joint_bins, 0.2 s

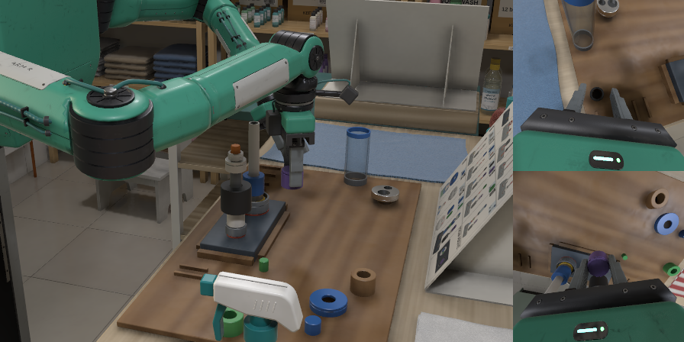R joints 83 20 -82 90 -97 95 44, 605 -31 151, 1 0 -100, 43 -90 0, 37. L joints 72 73 -93 126 49 -49 -137, 532 293 65, 52 -24 -82, -41 -91 0, 46. Torso joints 690. Base. Camera 860 -1105 619, -26 88 -39, 96 29 1

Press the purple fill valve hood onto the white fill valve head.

140 136 136 149 143 141 142 3 128 128 128 128 128 128 128 106 128 128 128 128
